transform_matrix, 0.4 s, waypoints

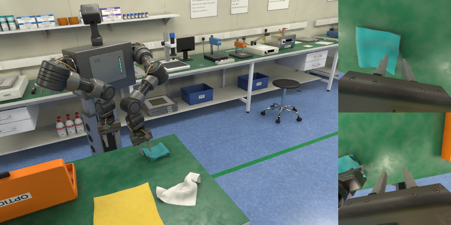R 391 -198 131, 0 0 -100, -38 -92 0, 42. L 459 -45 33, 7 16 -98, -37 -91 -17, 35. Base. Camera 1355 -670 777, -67 61 -43, 69 72 -6
right matrix: 0.925 -0.380 0.001 0.391 -0.380 -0.925 -0.004 -0.198 0.003 0.004 -1.000 0.131; gripper: 0.042
left matrix: 0.928 -0.367 0.066 0.459 -0.373 -0.914 0.162 -0.045 0.001 -0.175 -0.985 0.033; gripper: 0.035
base: 0.000 0.000 0.000

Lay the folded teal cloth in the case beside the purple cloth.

right matrix: 0.925 -0.380 0.001 0.391 -0.380 -0.925 -0.005 -0.197 0.003 0.004 -1.000 0.132
left matrix: 0.928 -0.370 0.048 0.457 -0.374 -0.920 0.115 -0.053 0.002 -0.125 -0.992 0.055
